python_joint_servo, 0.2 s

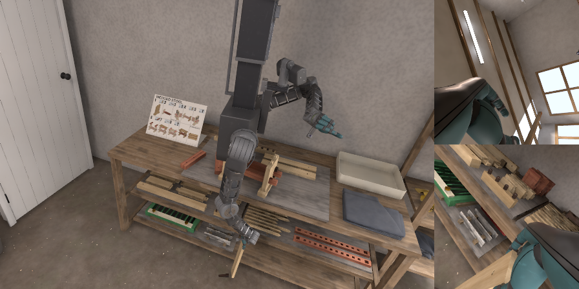R joints -9 7 -33 50 59 -42 -118, 136 -71 367, 0 -1 -100, -25 97 -1, 34, tips 15 14 124, 15 81 125, 6 45 62, -10 43 55. L joints 120 14 -95 110 -33 -27 84, 391 -264 1349, 69 -72 0, 64 61 -47, 22, tips 16 -21 124, 15 -72 125, 7 -43 74, -10 -40 66. Torso joints 308. Base. Camera 114 -1247 1811, -15 84 -52, 97 24 9
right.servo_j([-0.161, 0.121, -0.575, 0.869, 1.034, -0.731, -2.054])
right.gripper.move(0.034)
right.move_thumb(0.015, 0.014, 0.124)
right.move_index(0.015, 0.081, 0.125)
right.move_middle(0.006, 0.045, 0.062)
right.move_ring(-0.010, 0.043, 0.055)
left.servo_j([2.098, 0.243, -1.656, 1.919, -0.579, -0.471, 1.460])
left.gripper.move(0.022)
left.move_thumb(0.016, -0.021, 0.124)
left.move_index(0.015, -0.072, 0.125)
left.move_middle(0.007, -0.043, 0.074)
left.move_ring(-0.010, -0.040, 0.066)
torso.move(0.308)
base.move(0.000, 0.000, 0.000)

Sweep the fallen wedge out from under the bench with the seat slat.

right.servo_j([-0.111, 0.079, -0.562, 0.741, 1.081, -0.707, -2.142])
right.gripper.move(0.019)
right.move_thumb(0.017, 0.035, 0.120)
right.move_index(0.017, 0.060, 0.122)
left.servo_j([2.097, 0.243, -1.656, 1.919, -0.580, -0.471, 1.460])
